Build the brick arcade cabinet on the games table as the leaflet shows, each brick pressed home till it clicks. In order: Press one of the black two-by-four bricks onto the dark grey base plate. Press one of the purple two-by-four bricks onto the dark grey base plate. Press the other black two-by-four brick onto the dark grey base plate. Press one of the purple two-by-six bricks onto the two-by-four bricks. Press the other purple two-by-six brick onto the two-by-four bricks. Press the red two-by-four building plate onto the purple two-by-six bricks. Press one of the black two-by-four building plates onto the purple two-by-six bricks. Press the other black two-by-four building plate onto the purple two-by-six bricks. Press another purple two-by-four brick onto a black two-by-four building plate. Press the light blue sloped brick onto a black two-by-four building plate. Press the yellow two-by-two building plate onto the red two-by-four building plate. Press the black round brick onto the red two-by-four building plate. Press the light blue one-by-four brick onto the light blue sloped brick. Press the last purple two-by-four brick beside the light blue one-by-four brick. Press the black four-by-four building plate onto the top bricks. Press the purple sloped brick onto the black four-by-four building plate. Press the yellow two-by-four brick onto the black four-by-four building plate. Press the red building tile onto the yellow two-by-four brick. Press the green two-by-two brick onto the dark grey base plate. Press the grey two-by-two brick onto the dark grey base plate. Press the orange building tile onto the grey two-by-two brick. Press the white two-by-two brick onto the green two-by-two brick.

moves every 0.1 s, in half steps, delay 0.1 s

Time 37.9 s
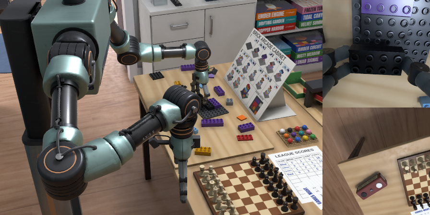C533 R511693468500600500499500600126t500425646i512574647m488574647e448645421 L540757671499600500541500409057t500538645i512463646m488463646e463688654

hold
hold
L497498500
L497502500
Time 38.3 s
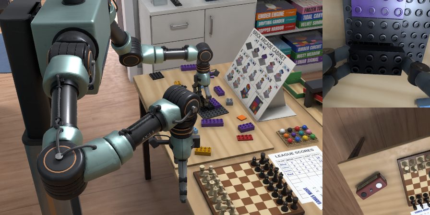C533 R511693468500600500499500600126t500425646i512574647m488574647e448645421 L540758670499600500541500409057t500538645i512463646m488463646e463688654

L497506500
L496512501
L498516501
L498518501
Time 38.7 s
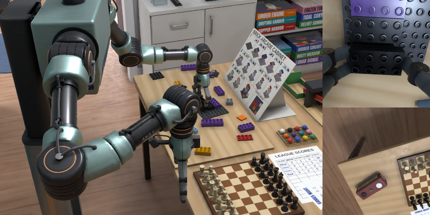C533 R511693468500600500499500600126t500425646i512574647m488574647e448645421 L540760670499600500541500409057t500538645i512463646m488463646e463688653

L500516500502500499500
L500516500
L497512500
L497510500
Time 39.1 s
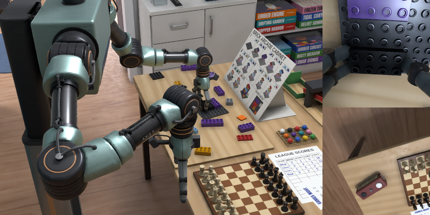C533 R511693468500600500499500600126t500425646i512574647m488574647e448645421 L540764670500600501541501409057t500538645i512463646m488463646e464689652

L497514500
L498518501
L497528500
L497534500
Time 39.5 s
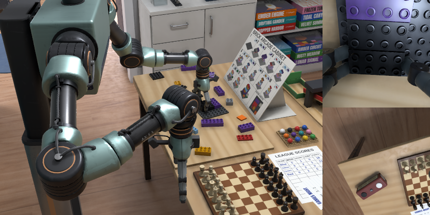C533 R511693468500600500499500600126t500425646i512574647m488574647e448646422 L540765670500600501541501409057t500537645i512463646m488463646e465689651

hold
L497522502
L497508502
L497498502
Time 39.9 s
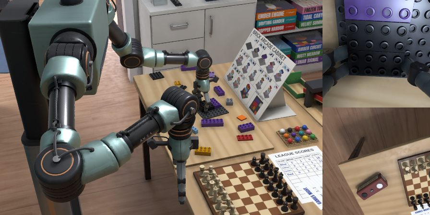C533 R510693467500600500499500600126t500425646i512574647m488574647e448646422 L540765670500600501541501409057t500537644i512463646m488462646e465689651

hold
hold
hold
L497500500
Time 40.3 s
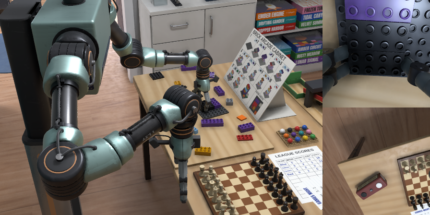C533 R511693468500600500499500600126t500425646i512574647m488574647e448646421 L540765670500600501541501409057t500537645i512463646m488463646e465689652

L497498500t500485498i500512499m500512499
Lt500499500i500501500m500501500
L497496500t500501500i500499500m500499500
Lt500502500i500498500m500498500
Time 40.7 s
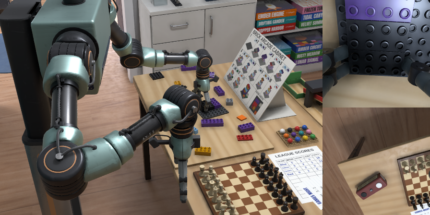C533 R511693468500600500499500600126t500425646i512574647m488574647e448645421 L540765670500600501541501409061t500539645i512461647m488461646e464689652

L498488501t500503500i500497500m500497500
L498476501t500507500i500493500m500493500
L492464506500502500500t500516500i500485500m500485500
L481454518500508500500t500518500i500481500m500481500
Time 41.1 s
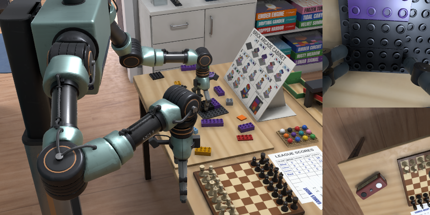C533 R511693468500600500499500600126t500425646i512574647m488574647e448645421 L539761671500600501540501408076t500547645i512454647m488454647e463689653

L464456532499516498500t500515500
L443468548497526500500
L432482559498534501500
L430492563500536500500
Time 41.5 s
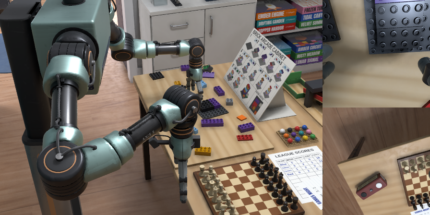C533 R511693468500600500499500600126t500425646i512574647m488574647e448645421 L529754679500600501524500403104t500561645i512440647m488440647e452684665

L428500563500538500500
L428502563498538501500
L429502562498536501500
L428502563500536500500
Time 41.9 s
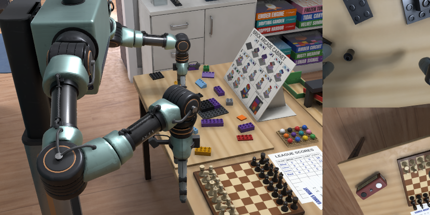C533 R511693468500600500499500600126t500425646i512574647m488574647e448645421 L515754693500600500497500400105t500561645i512440647m488440647e440674677

L428502560500536500500
L434502555500532500500
L443500548500528500500
L458500537500522500500
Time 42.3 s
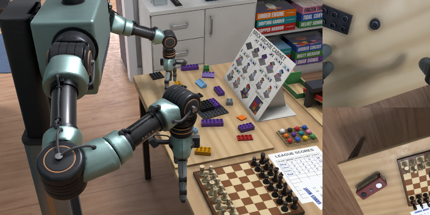C533 R511693468500600500499500600126t500425646i512574647m488574647e448646421 L501755704500600500473500404105t500561645i512440647m488440647e432661686

L473500524500514500500
L486500511
hold
hold
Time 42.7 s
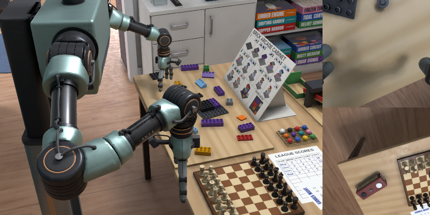C533 R511693468500600500499500600126t500425646i512574647m488574647e448646422 L498755708500600500467500406105t500561645i512440647m488440647e431658688

hold
B501507493
B502519481
B504533467
B506545456
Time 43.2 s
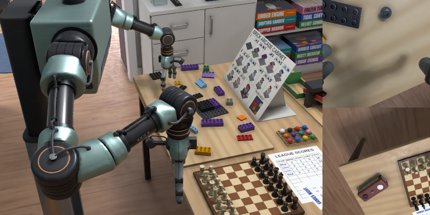C533 R507694469500600501504499600126t500425646i512574647m488574647e441646428 L506754709500600501462501407105t500561645i512440647m488440647e439658694

B508554447
B508560441
B509561439
B509559441
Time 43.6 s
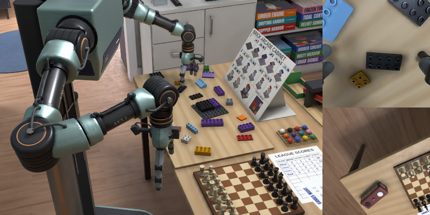C533 R496693483500600500520500598126t500425646i512574647m488574647e424646450 L534756719500600500448500415105t500561645i512440647m488440647e465658714

B508552448
B505541459
B504529470
L495492494 B502514484
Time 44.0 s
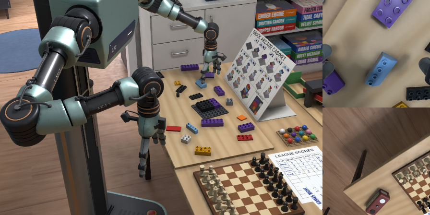C533 R489693493500600500533500594126t500425646i512574647m488574647e413645469 L557756722500600500437500422105t500561645i512440647m488440647e487658725

hold
hold
hold
hold
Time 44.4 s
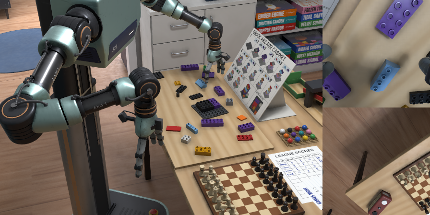C533 R487694491500600500534500594126t500425646i512574647m488574647e412645470 L558755721500600501437501423105t500561645i512440647m488440647e489658726

hold
hold
hold
hold
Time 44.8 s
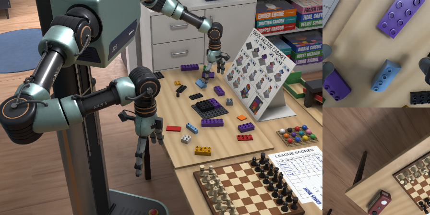C533 R488693492500600500534500594126t500425646i512574647m488574647e412646470 L558756721500600500437500423105t500561645i512440647m488440647e489658726

L492498512500506500500
L483500529500512500500
L472502548500520500500
L465502562500526500500
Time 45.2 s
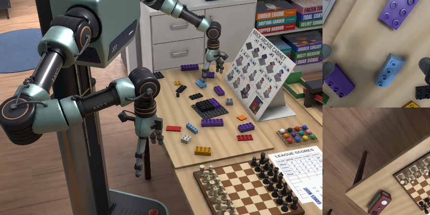C533 R488693492500600500534500594126t500425646i512574647m488574647e412646470 L555756727500600500430500428105t500561645i512440647m488440647e488654728

L458502575500532500500
L452502584500536500500
L450502588500538500500
L450504591500540500500
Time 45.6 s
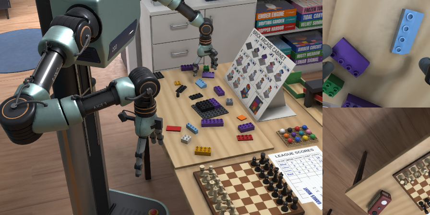C533 R488693492500600500534500594126t500425646i512574647m488574647e412646470 L546757744500600500415500448105t500561645i512440647m488440647e488644731

L452504590500540500500
L452504587500538500500
L454502583500536500500
L456502573500532500500
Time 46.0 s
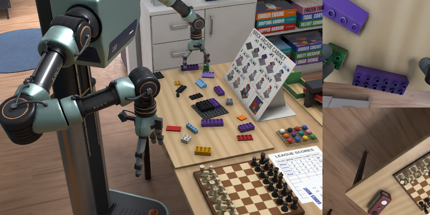C533 R488693492500600500534500594126t500425646i512574647m488574647e412646470 L536758762500600500404500473105t500561645i512440647m488440647e486645731

L467502557500526500500
L476502540500520500500
L488500520
L493498508
